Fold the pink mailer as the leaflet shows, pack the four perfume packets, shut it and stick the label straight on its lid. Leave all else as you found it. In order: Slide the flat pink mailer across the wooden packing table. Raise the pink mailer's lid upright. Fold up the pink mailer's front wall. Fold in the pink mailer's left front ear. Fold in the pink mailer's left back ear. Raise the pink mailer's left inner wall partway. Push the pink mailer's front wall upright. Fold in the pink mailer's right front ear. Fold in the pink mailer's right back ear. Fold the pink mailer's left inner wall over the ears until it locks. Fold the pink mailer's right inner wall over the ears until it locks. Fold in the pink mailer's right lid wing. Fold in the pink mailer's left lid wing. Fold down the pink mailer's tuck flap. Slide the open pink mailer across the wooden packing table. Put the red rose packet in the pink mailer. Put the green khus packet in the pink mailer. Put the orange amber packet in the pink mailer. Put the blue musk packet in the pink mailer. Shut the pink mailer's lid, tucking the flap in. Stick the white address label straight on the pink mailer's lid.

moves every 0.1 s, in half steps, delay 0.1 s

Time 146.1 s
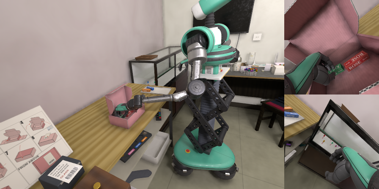C525 R598614631492600505415491552040t515519624i521574625m504574625r487574622l473577609e699577580 L448634455470594517582534453005t514461622i521442624m504439624r488440621l473440610e563585430

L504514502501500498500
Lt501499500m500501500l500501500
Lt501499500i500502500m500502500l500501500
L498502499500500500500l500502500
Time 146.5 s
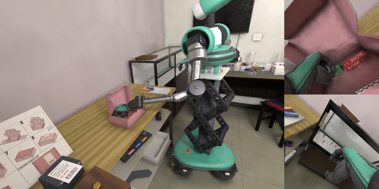C525 R598614631492600505415491552040t515519624i521574625m504574625r487574622l473577609e699577580 L448634455469593517581535454002t516458621i521443624m504440624r488440621l473441610e564585430

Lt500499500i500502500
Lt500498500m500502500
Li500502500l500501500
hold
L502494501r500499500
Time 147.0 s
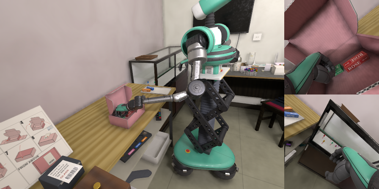C525 R598614631492600505415491552040t515519624i521574625m504574625r487574622l473577609e699577580 L447634455469593517581536454000t516457622i521445624m504442625r488440621l473443610e564585430

L505468503t499507501i500495500m500495500r500495501l499494500
L515440501t499519503i500484501m500486501r500488501l499486501
L540424500t499524503i500480502m500484501r500486500l499482500
L564420494i500485501m500488501r500489500l501486499
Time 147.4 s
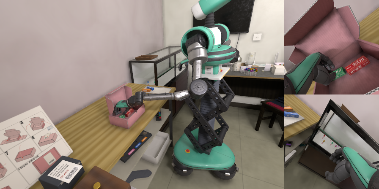C525 R598614631492600505415491552040t515519624i521574625m504574625r487574622l473577609e699577580 L451623455469593517581536454029t515474624i521431625m504430625r488429622l472430610e568583426

L577424481498502499500t500509500m500494500l501492499
L583438486498508499500
L588464529498520499500l500498500
L590484575496530498500
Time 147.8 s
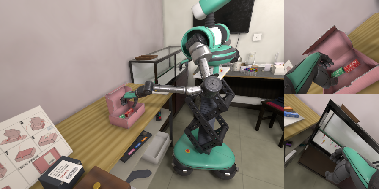C525 R598614631492600505415491552040t515519624i521574625m504574625r487574622l473577609e699577580 L469611456470594518578535448044t515482624i521424626m504424625r487423622l473422609e584579422

L588494601495536497500
L585500611494540499500
L584502613496540500500
L578506616496542498500
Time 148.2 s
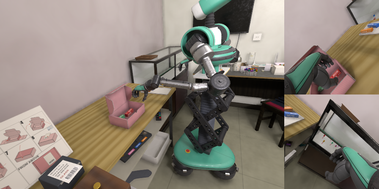C525 R598614631492600505415491552040t515519624i521574625m504574625r487574622l473577609e699577580 L487610479475595521561532428044t515482624i521424626m504424625r487423622l473421609e591577422

L563512622496544498500
L544520628495546497500
L525528632495548497500
L510534633495550497500
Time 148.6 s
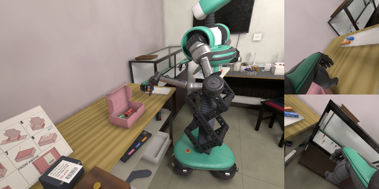C525 R598614631492600505415491552040t515519624i521574625m504574625r487574622l473577609e699577580 L497614506484596523535528410044t515482624i521424626m504424625r487423622l473421609e578579422

L502536636495550497500
L496534635492550498500e360520568
L493528633490548497500e370522595
L490520634486546497500e385522619
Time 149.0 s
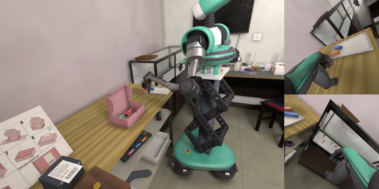C525 R598614631492600505415491552040t515519624i521574625m504574625r487574622l473577609e699577580 L497621534494598521501521402044t515482624i521424626m504424625r487423622l473421609e549583435

L485514634483544498500e400518642
L484510636480544499500e413506662
L484506640478544500500e424488679
L485502634478542500500
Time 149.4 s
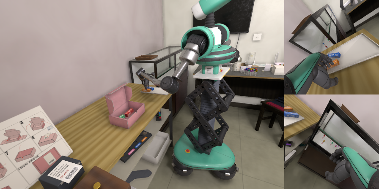C525 R598614631492600505415491552040t515519624i521574625m504574625r487574622l473577609e699577580 L493624562501600506470506405044t515482624i521424626m504424625r487423622l473421609e529584468

L492498586486526502500
L498496530
L500498500
hold
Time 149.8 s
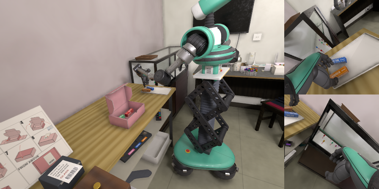C525 R598614631492600505415491552040t515519624i521574625m504574625r487574622l473577609e699577581 L492624573501600499459500409044t515482624i521424626m504424625r487423622l473421609e525580483

hold
L499502502500500500500
L502512501t500499500i500501500m500501500r500501500l500501500
L505528498
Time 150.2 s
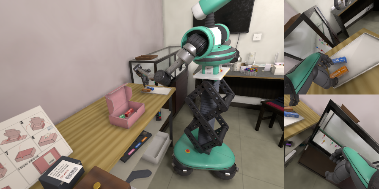C525 R598614631492600505415491552040t515519624i521574625m504574625r487574622l473577609e699577580 L492625573501600500459500409044t515482624i521424626m504424625r487423622l473421609e525581483

L506540496
L504542497500502500500
L501538498
L500536500
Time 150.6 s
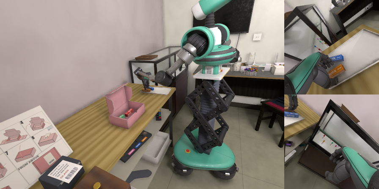C525 R598614631492600505415491552040t515519624i521574625m504574625r487574622l473577609e699577580 L493633573501600499458500409042t515482624i521424626m504425625r488424622l473422609e527582484

L502528501
L501514498
hold
hold
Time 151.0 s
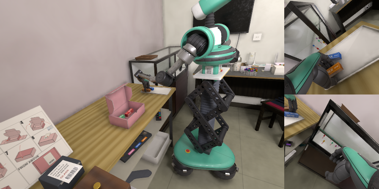C525 R598614631492600505415491552040t515519624i521574625m504574625r487574622l473577609e699577580 L493637573500600499458500409041t515481624i521424626m504425625r488424622l473422609e528583484

L500500500
Lt500496500i500506500m500505500r500505500l500504500
hold
Lt500496500i500506500m500505500r500505500l500504500
Lt500496500i500506500m500505500r500505500l500504500
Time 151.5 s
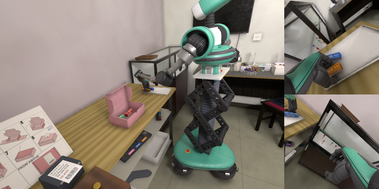C525 R598614631492600505415491552040t515519624i521574625m504574625r487574622l473577609e699577580 L493637573500600499458500409032t515477624i521430626m504430625r488429622l473426609e528583484

Li500506500m500505500r500505500l500505500
Lt500496500i500506500m500505500r500505500l500505500
Lt500496500i500506500m500505500r500505500l500505500
Lt500496500i500506500m500505500r500505500l500505500
